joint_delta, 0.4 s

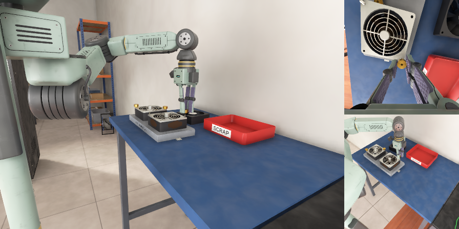R joints -54 113 76 115 63 91 -152, 628 -65 107, 0 -1 -100, 100 -4 0, 20. Torso joints 579. Base. Camera 95 -542 255, 68 70 -24, 72 -69 1

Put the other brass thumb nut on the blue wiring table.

R619489506429514532638493 B500500500
